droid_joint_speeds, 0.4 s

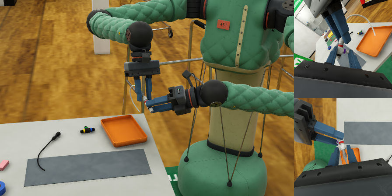R joints 87 31 -78 84 83 -81 2, 935 -68 204, 25 22 -94, 77 -63 6, 24. L joints 64 29 -58 85 102 -40 -93, 949 -32 184, 32 -90 -30, -62 4 -78, 35. Torso joints 578. Camera 2025 480 785, -81 -40 -43, -45 89 1

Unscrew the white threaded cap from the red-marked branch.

[-0.34, -0.04, 0.47, -0.47, 1.13, -0.03, 0.74, 0.78, 0.01, 0.00, 0.00, 0.00, 0.00, 0.00, 0.01, 1.00, -0.005]
